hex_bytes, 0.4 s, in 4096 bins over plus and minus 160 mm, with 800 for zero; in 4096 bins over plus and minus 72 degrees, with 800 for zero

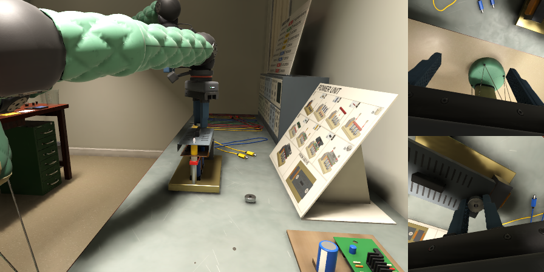R -8 155 790, 0 100 0, -55 0 84, 24. L -128 2 1031, 0 100 0, -4 0 -100, 110. Camera 1107, 0 24 97, 100 -1 0

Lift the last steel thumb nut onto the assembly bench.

7FD7FD7F07FF8027D7CEE7FF7FE800800800800000
